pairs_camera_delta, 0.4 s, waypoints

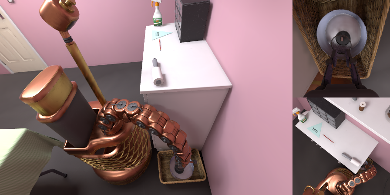R 268 530 1047, 12 57 81, 0 82 -58, 24. Camera 1323, -13 -67 -73

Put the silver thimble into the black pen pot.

position x=-17 y=-5 z=-84 rotation rx=-1.2 ry=-0.3 rz=+0.5 grip=+43
